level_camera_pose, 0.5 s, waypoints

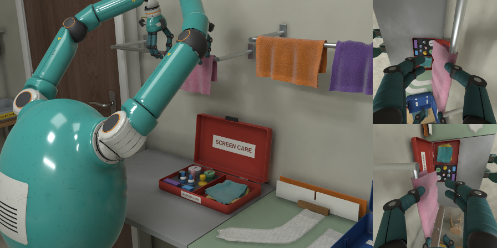R 45 294 1693, 18 96 20, -64 26 -72, 39, tips 0 -28 146, 12 28 147, -12 28 147. L -98 293 1824, 18 97 19, 65 -26 72, 38, tips 0 28 145, 12 -27 147, -12 -28 147. Base. Camera 846, -1 31 95, 100 4 0
R511574673518596520436526428039t500500500i500500500m500500500 L475573706518597519565474572038t500500500i500500500m500500500 B500500500

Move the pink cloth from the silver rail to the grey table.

R511574674518596520436526428041t500499500 L476574706518597518565474572041t500502500
